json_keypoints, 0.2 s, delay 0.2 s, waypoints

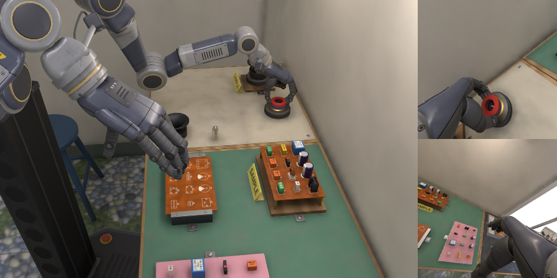R 356 -262 377, 0 0 -100, 100 0 0, 96, tips 15 -12 123, 21 106 124, 4 106 125, -13 107 122, -28 104 102. L 533 428 50, 0 0 -100, -96 -26 0, 42, tips 15 -18 124, 24 -75 125, 6 -75 125, -10 -42 56, -22 -42 51. Base. Camera 555 -681 777, -18 75 -63, 98 21 -2
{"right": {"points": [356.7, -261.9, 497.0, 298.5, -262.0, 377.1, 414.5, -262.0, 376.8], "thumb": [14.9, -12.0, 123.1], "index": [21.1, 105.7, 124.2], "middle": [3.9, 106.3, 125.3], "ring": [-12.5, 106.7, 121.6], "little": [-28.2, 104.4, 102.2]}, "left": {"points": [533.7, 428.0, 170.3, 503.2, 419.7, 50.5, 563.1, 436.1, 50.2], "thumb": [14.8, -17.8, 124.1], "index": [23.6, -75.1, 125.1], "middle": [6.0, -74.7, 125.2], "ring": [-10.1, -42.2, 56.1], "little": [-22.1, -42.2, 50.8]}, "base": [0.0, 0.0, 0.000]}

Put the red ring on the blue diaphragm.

{"right": {"points": [356.7, -262.2, 496.8, 298.6, -262.3, 376.9, 414.6, -262.3, 376.8]}, "left": {"points": [533.7, 428.2, 170.1, 503.2, 419.9, 50.3, 562.9, 436.0, 50.0], "thumb": [14.8, -16.2, 124.1], "index": [23.6, -75.2, 125.1], "middle": [6.0, -74.8, 125.2], "ring": [-9.7, -41.0, 57.5], "little": [-21.6, -41.8, 51.0]}, "base": [0.7, 0.0, 0.000]}
